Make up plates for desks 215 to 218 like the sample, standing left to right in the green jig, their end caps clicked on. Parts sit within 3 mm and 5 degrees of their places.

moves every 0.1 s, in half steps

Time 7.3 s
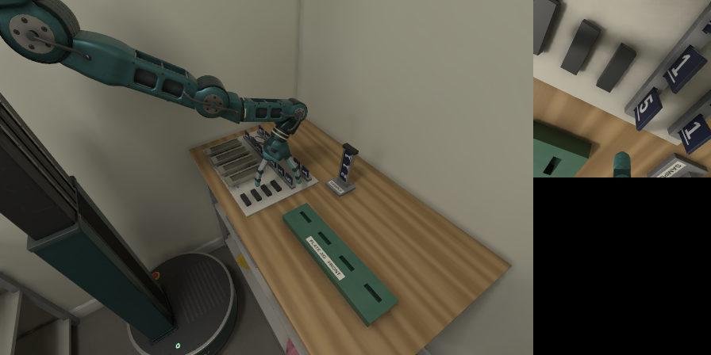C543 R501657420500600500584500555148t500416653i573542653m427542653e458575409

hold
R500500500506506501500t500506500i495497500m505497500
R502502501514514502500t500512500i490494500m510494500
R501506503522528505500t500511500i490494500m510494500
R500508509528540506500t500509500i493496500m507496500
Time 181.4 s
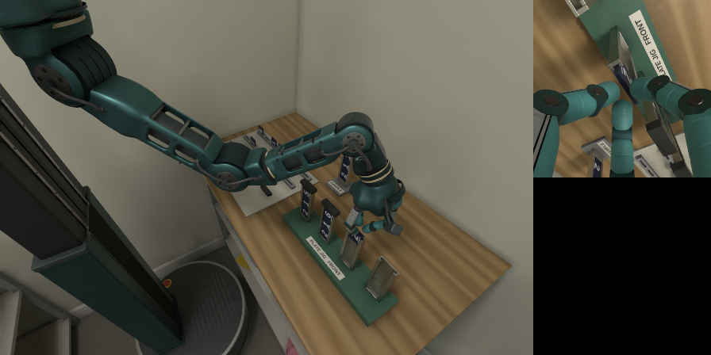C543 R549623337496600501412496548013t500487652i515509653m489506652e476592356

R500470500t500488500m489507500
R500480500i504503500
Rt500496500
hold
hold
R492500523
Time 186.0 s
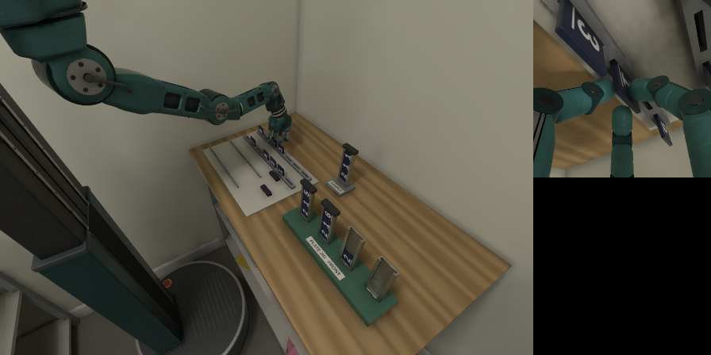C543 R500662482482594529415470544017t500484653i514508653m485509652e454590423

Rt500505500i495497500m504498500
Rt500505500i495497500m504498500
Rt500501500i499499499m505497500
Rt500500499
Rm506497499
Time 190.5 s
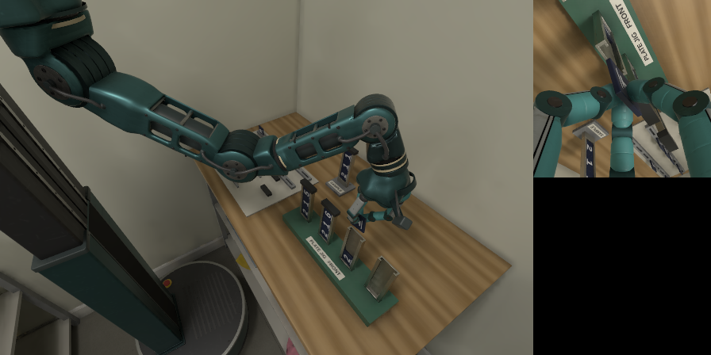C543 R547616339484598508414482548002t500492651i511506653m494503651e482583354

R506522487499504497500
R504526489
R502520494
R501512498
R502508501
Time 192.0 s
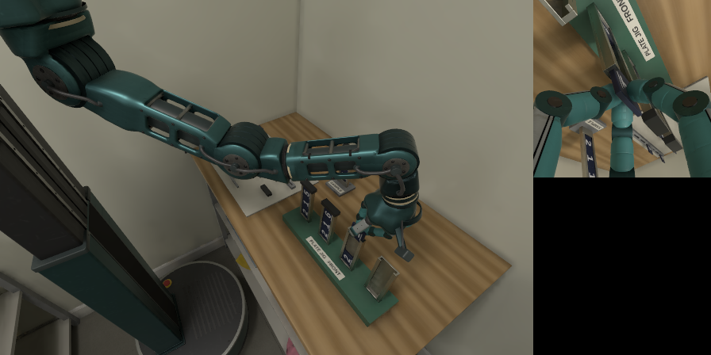C543 R549626337476594524417467545002t500492651i511506653m494503651e485574348

hold
hold
hold
R500502500t500502498i490495494m505497496
Rt500491501i501501498m494503500
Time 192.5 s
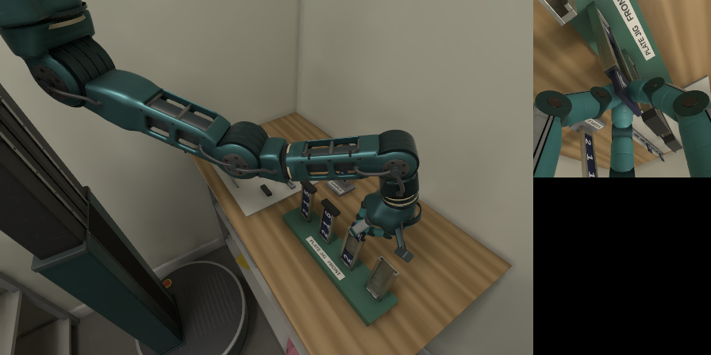C543 R549626337476594525417467545002t500492651i511506653m494503651e485575348

R500498500t500485502i509505499m486508501
R500486500t500484502i510506500m485509502
R500474500i509505501m488507502
R500470500t500497500i504502500m495503500
R500472500
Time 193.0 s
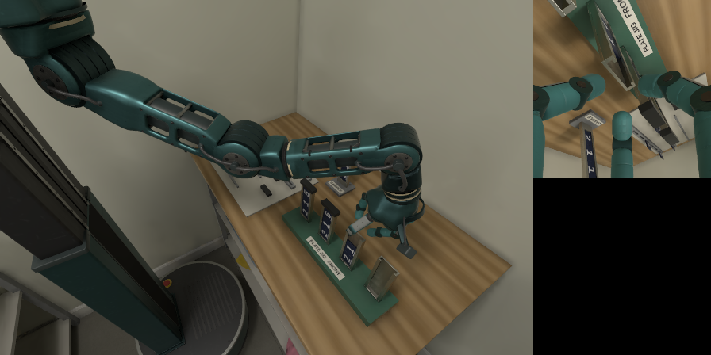C543 R549622337476594524417467545033t500475652i521512652m478512653e485574348

R498482499
hold
hold
hold
R490496522
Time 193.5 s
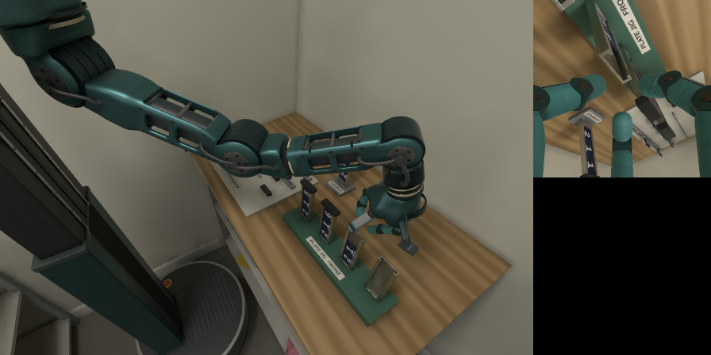C543 R549620337476594525417467545033t500475652i521512652m479512652e485573348

R478494547
R464494575496500499500
R456494593495500496500
R451494604495498496500
R449498603497498495500
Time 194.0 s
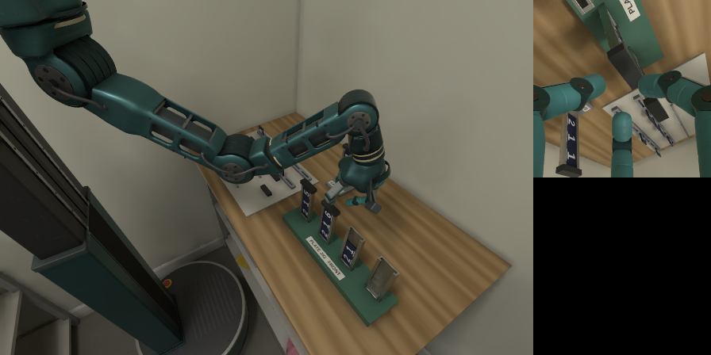C543 R538618359480596521416472546033t500475652i521512652m478512652e479589360

R449502603497498495500
R451508604497496495500
R452510604498496493500
R451512604498496493500
R451514602500496494500
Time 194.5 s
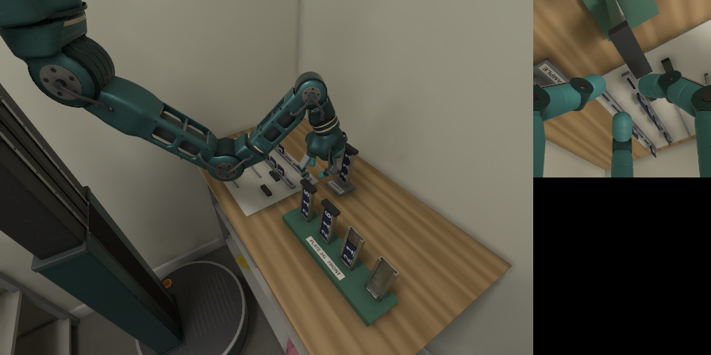C543 R525621386486597518413479544033t500475652i521512652m478512652e469602375

R453518602499496496500
R454522600501496496500
R452526600501496498500
R452526598
R452526598499498502500
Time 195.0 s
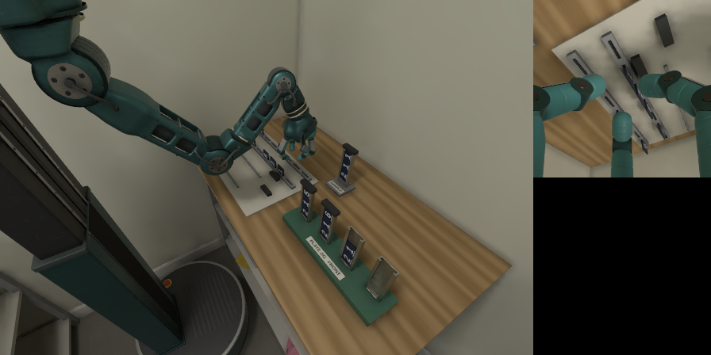C543 R514626410489598518411482542033t500475652i521512652m478512652e458608388

R452526600
R452526600499498504500
R452524598498498506500
R452524598498500506500
R452524600496502505500
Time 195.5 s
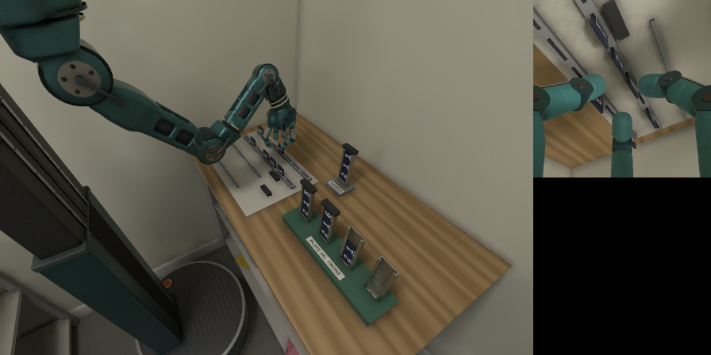C543 R500634438485598515411479542033t500475652i521512652m478512652e450609400

R452526600496504505500
R450524599496504505500
R451524597494504504500
R451524597495504503500
R450524599496504501500
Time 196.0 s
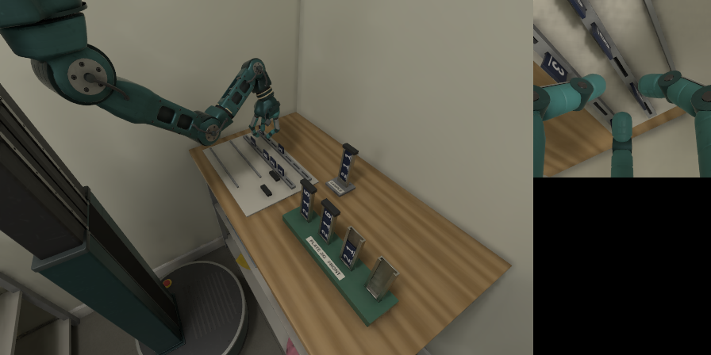C543 R487640464482598511414479546033t500475652i521512652m478512652e445603415

R451526597496504499500
R455530590
R463538572
R474546552
R486546529
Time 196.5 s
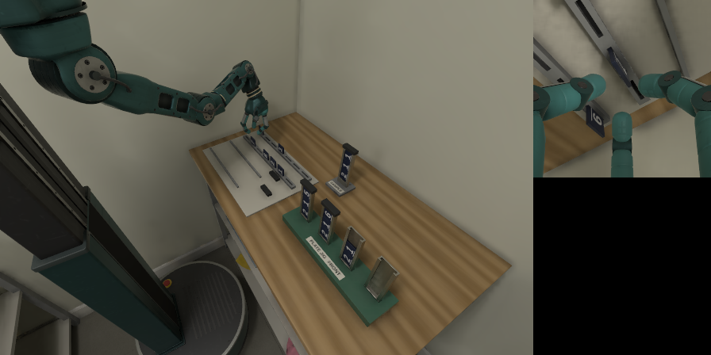C543 R477650484482598509414480547033t500475652i521512652m478512652e441594428

R493536515
R499520504
R500508500
R501502498501500498500
hold
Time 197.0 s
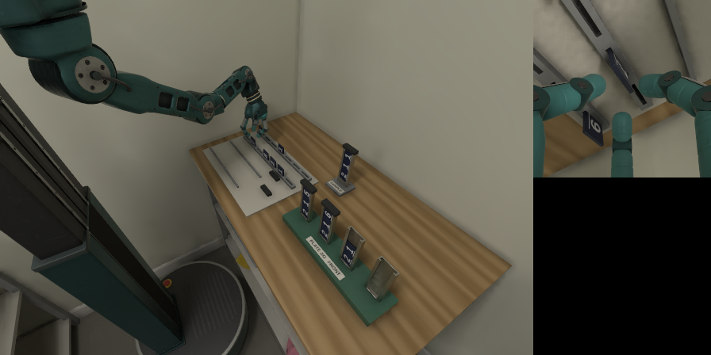C543 R477654485483598510414480547033t500475652i521512652m478512652e441593429

hold
R500514500t500502500i499499500m501499500
R500530500t500505500i497498500m503498500
R500536500
R502532501t500505500i497498500m503498500
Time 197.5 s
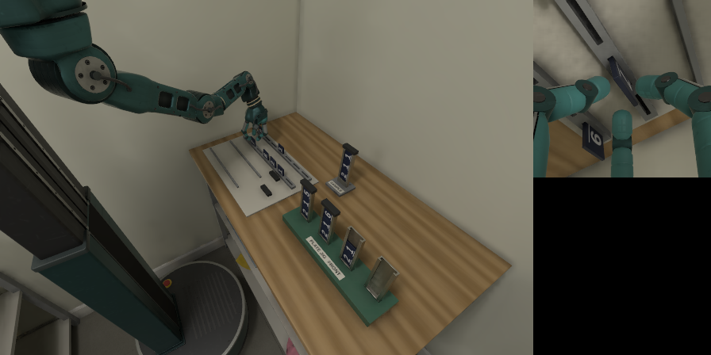C543 R477660485483598510414480547026t500480652i519511652m481511652e441593429

R500524500t500505500i497498500m503498500
R500516500t500505500i497498500m503498500
Rt500505500i497498500m503498500
Rt500505500i497498500m504498500
Rt500505500i497498500
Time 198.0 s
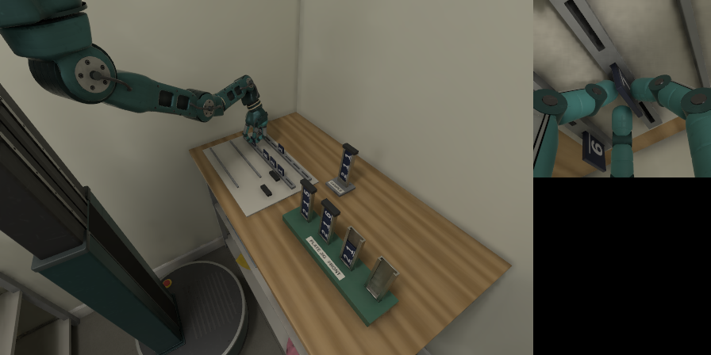C543 R477663485483598510414480547014t500488652i514508652m486508652e441592430

Rt500505500i497498500m504498500
Rt500505500i497498500m504498500
Rt500505500i496498500m504498500
Rt500499500i501500500m504498500
Rm504498500
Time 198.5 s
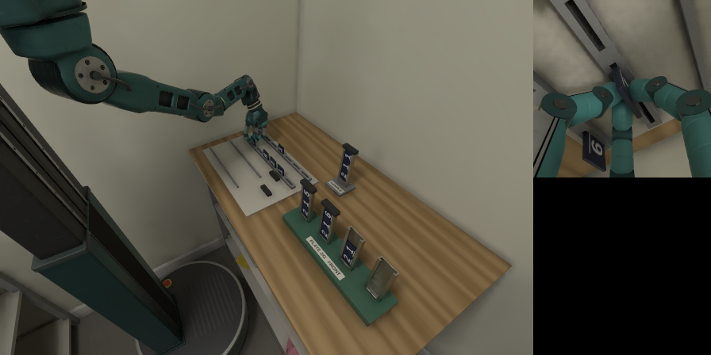C543 R477663485483598510414480547007t500491653i513508653m491505652e441592430

R500496500m504498500
R501476498m504498500
R504450495t500502499i498499499m501499499
R512428477498498499500t500506497i493496496m505497496
R524418453t500510495i488493494m510494493
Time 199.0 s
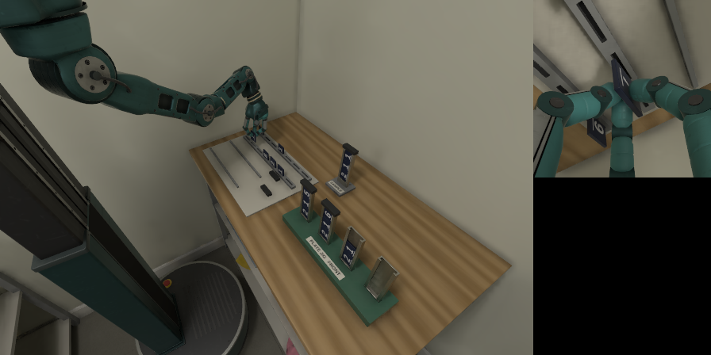C543 R479651482484598509414481547004t500492652i513507652m494504652e441594428

R535428427496498499500t500511494i486492492m513493491
R543446411496498499500m512493492
R548460402496496499500
R550466401497496497500i488493493
R548466400496496492500
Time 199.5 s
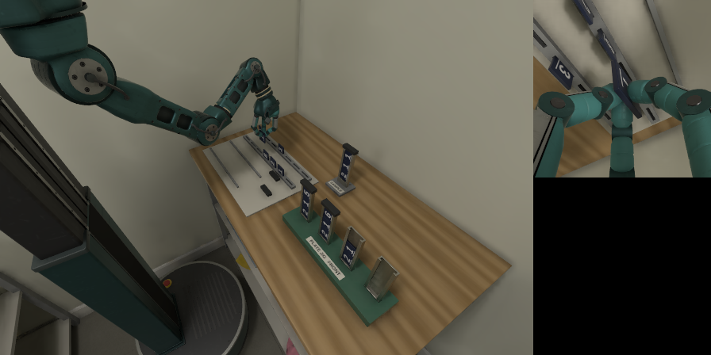C543 R490638458486599507412484545002t500493651i512507651m494503651e444603415

R548466400497494491500
R548466400497494491500
R548466400496496492500
R548466402494498492500
R548466402494498494500
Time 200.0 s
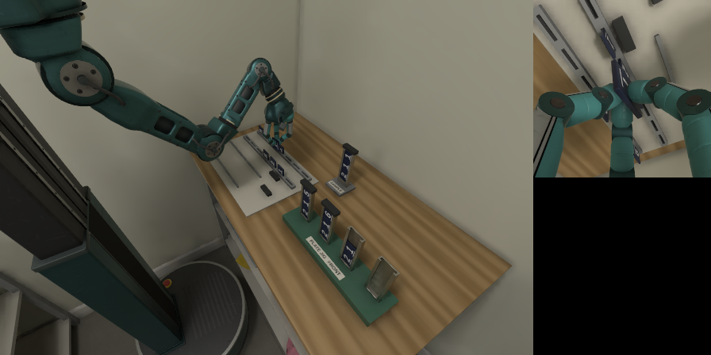C543 R503629431494600504410493542002t500493651i512507651m494503651e449608403

R548466402494500494500
R548466402494502494500
R548464402493502496500
R548464402494502498500
R546466401494504498500
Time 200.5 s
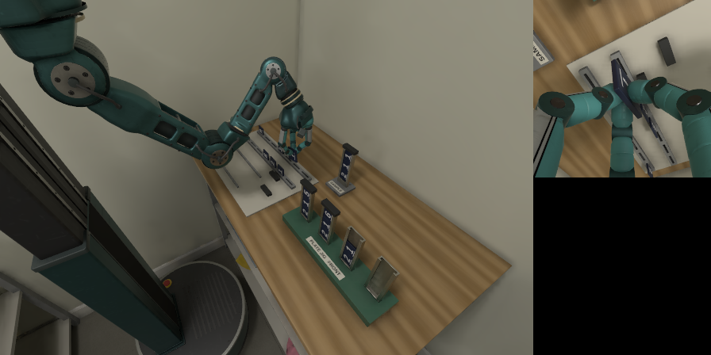C543 R516620405497600499410498543002t500493651i512507651m494503651e457607394

R546468401496506501500
R548468400495506503500
R549472398495504503500
R547480398495504503500
R548488396497504503500
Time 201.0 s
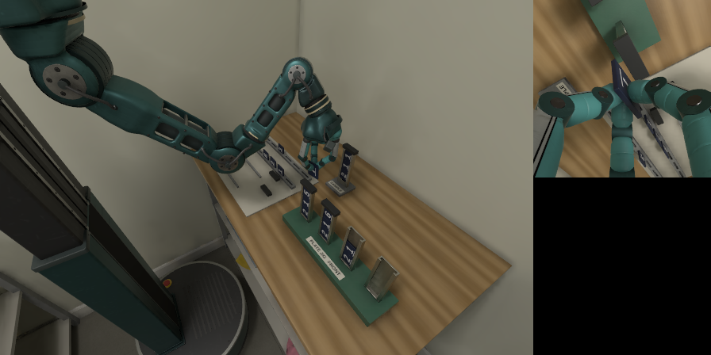C543 R528613378495600495412497548002t500493651i512507651m494503651e468601382

R550492394497504503500
R549494396
R547498398497502501500
R546500401
R542504413
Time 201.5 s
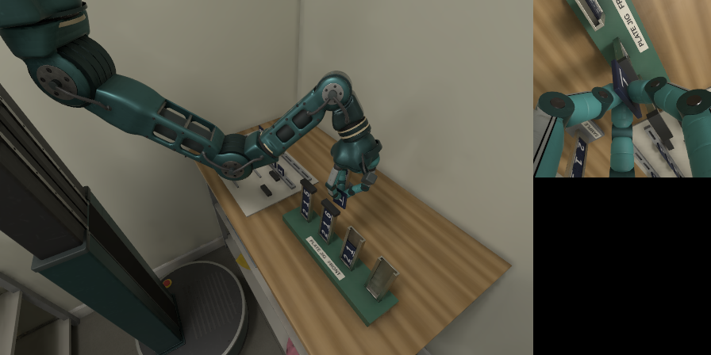C543 R541613351492599494413496549002t500493651i512507651m494503651e476594367

R536508425
R527508446497500497500
R519506462
R508504482
hold
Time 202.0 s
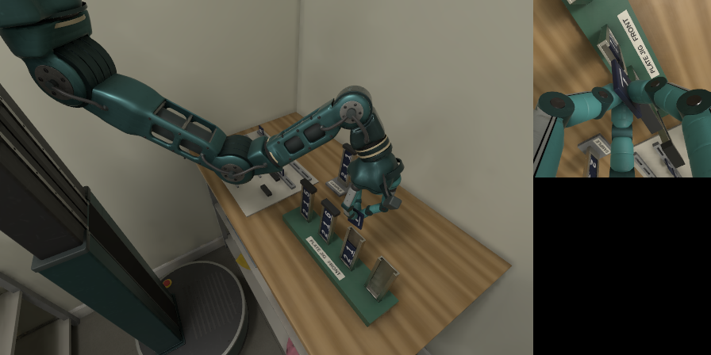C543 R546614340493599493413497549002t500493651i512507651m494503651e478590360

hold
R504508495501500496500
R507518485503500491500
R508524482503502491500
R505520485503502491500
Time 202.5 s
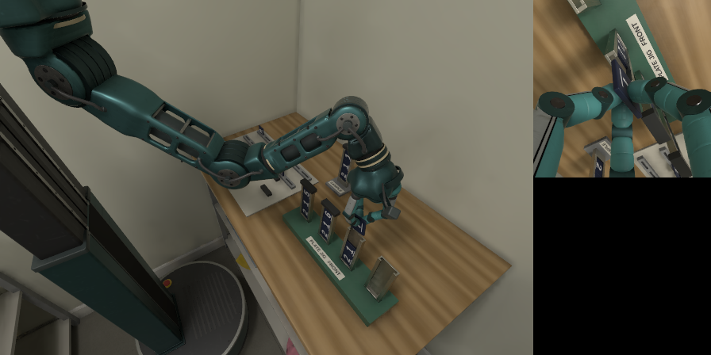C543 R548618338498600495413501550002t500493651i512507651m494503651e476592359

R503518492
R501516498
R502512501
R504508501
R508506503
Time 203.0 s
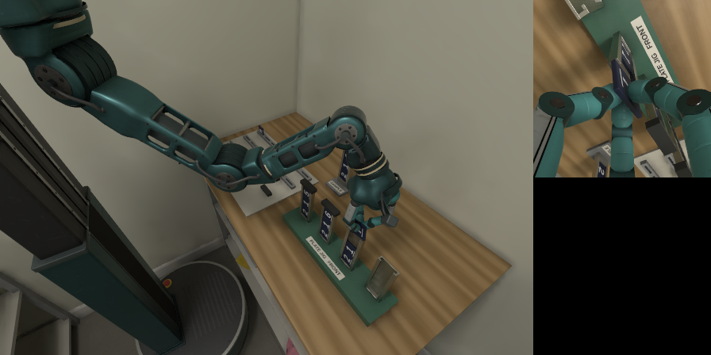C543 R548621337500600495413502550002t500493651i512507651m494503651e475594358

R508502507
R503502511502500501500
R494504513505500504500
R494508504511500506500
R501514492518500510500
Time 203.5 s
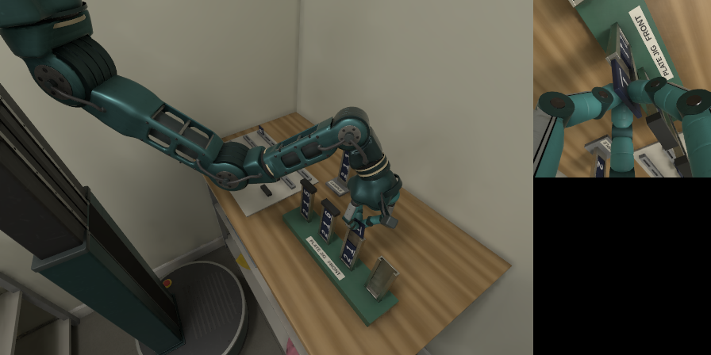C543 R548623339497600501413497550002t500493651i512507651m494503651e476593358

R503518484521500511500
R503520484521500511500
R503514492513500506500
hold
R499500504500500500500
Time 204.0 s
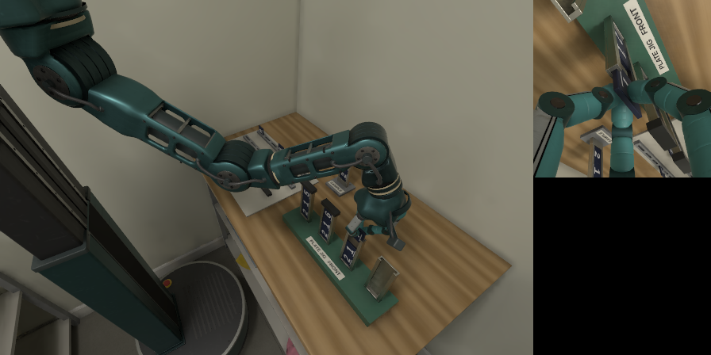C543 R549626337490599513414485549002t500493651i512507651m494503651e478588353

hold
hold
R501502498t500508496i489494494m510494494
Rt500500498i495497497m502499497
Rt500489500i505503500m491505500
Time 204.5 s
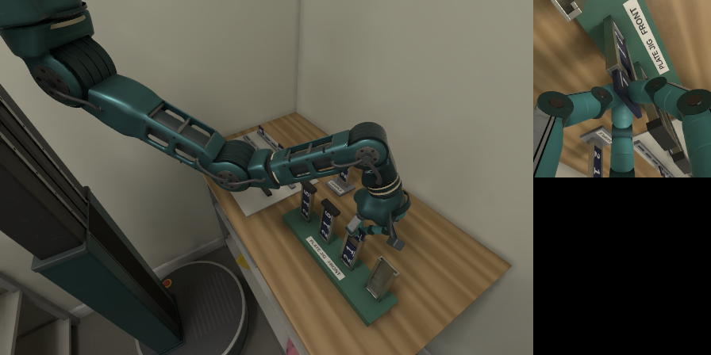C543 R549626337490599513414485549004t500491651i512507651m493504651e478588353

R500498500t500484501i509505501m485508501
R500488500t500484501i510506501m484509502
R500476500t500492501i506504501m490506502
R500468500m497502501
R500470500
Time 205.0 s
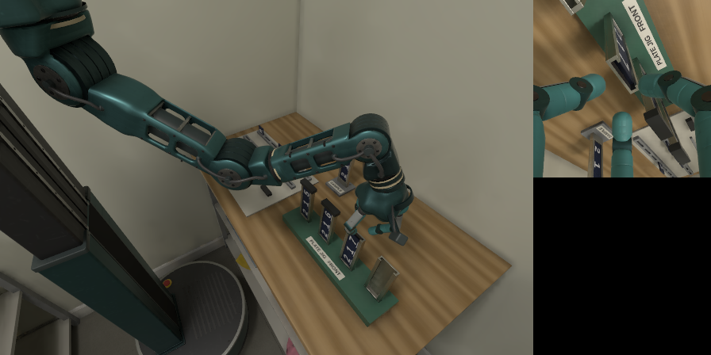C543 R549621337490599512414485549033t500475652i521512652m478513653e479587353

R500480500
hold
hold
hold
R485498518t500496500i504502500m496502500
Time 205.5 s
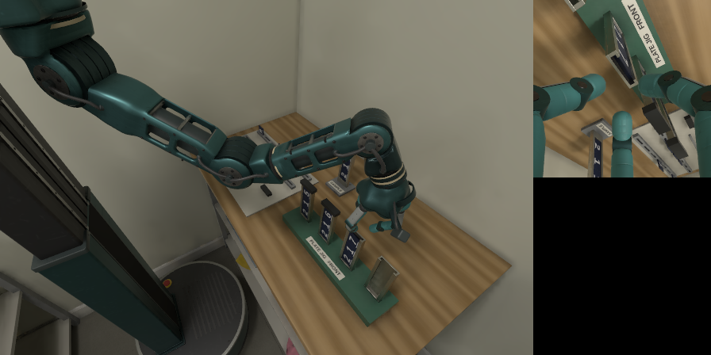C543 R549620337490599512414485549033t500475652i521512652m479512653e480586352

R470496539498500499500
R454496561496498499500
R445494576495498496500
R437494587493500496500
R435494586493500496500
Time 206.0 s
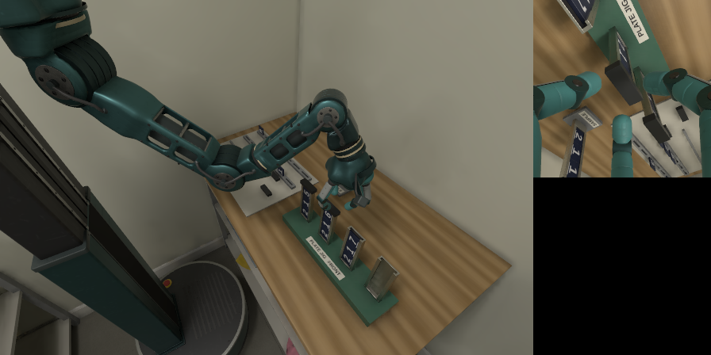C543 R535618355494600508413491549041t500471652i525514652m475514653e472598362

R435498586494498494500
R435504588496498492500
R435506588496498492500
R437506588496498492500
R437506588498498493500
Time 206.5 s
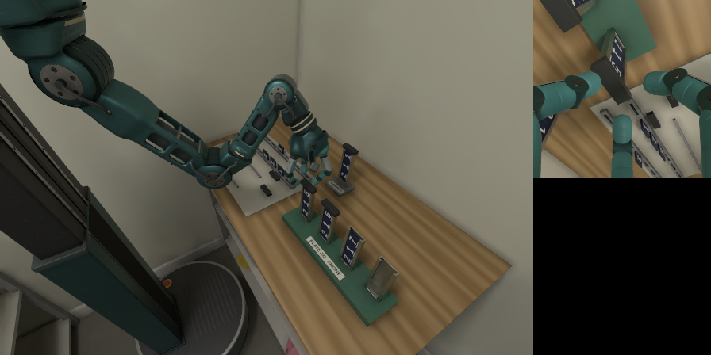C543 R519619378502600503412500548041t500471652i525514652m475514653e459609376

R437510588500498494500
R441526582
R446546575
R450562568501502504500
R452572560498504506500
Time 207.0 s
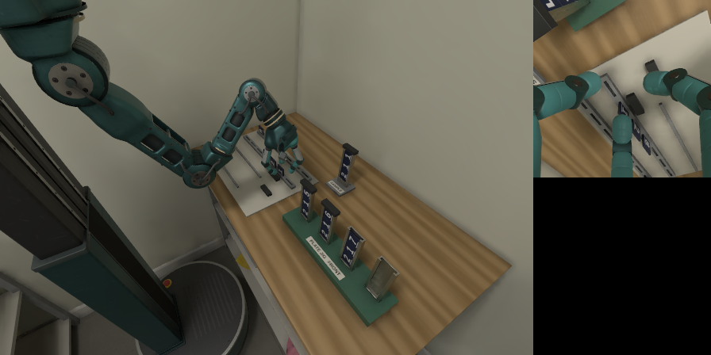C543 R504630398503600503412501548041t500471652i525514652m475514653e444617384

R456578557496502507500
R458580556
R461582552499500504500
R466580545
R474574533500500500500
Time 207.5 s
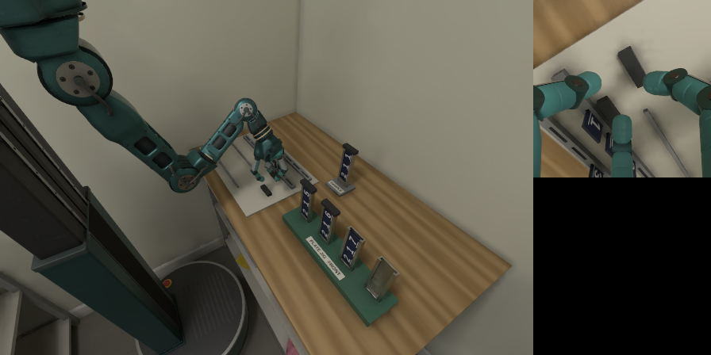C543 R494651411500600500413500549041t500471652i525514652m475514653e431622385

R482566521500500500500
R492552512500500500500
R496538505
R499520502
hold
